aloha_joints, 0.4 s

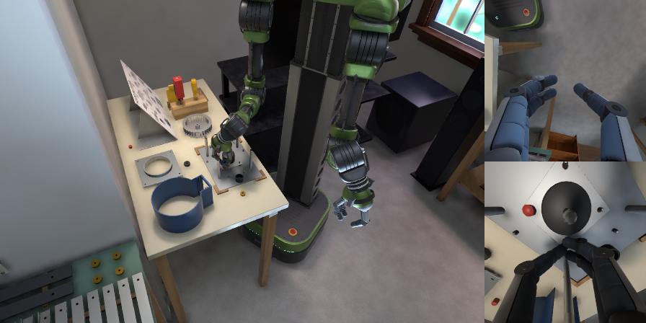R joints -22 -9 117 -40 -106 -100, 390 -164 854, -3 2 -100, -34 94 3, 0, tips 0 -6 145, 12 5 146, -12 6 146. L joints 19 16 120 -35 -107 -141, 483 420 1030, 0 0 -100, 23 97 0, 25, tips 0 22 146, 12 -20 147, -12 -20 147. Torso joints 644. Base. Camera 1148 488 1867, -57 -41 -71, -59 81 1
[0.328, 0.271, 2.087, -0.606, -1.875, -2.460, 0.20, 0.000, 0.022, 0.146, 0.012, -0.020, 0.147, -0.012, -0.020, 0.147, -0.388, -0.164, 2.039, -0.702, -1.845, -1.751, 0.00, 0.000, -0.006, 0.145, 0.012, 0.005, 0.146, -0.012, 0.006, 0.146, 0.644, 0.000, 0.000, 0.000]

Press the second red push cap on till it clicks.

[0.327, 0.272, 2.085, -0.606, -1.875, -2.460, 0.20, 0.000, 0.022, 0.146, 0.012, -0.020, 0.147, -0.012, -0.021, 0.147, -0.412, -0.188, 2.003, -0.720, -1.795, -1.684, 0.00, 0.000, -0.002, 0.143, 0.012, 0.001, 0.145, -0.012, 0.002, 0.145, 0.643, 0.000, 0.000, 0.000]
